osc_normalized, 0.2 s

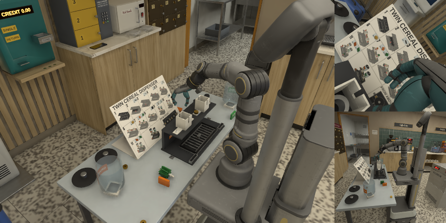R 419 -136 248, 0 0 -100, 95 31 0, 40, tips 12 13 104, 20 65 105, 5 66 105. Base. Camera -108 693 887, 49 -66 -57, -81 -59 -1

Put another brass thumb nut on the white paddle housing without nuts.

[0.096, 0.278, 0.040, -0.005, 0.001, 0.138, 0.00, 0.000, 0.000, 0.000, 0.000, 0.000, 0.000, 0.000, 0.000, 0.000, 0.000, 0.000, 0.000]
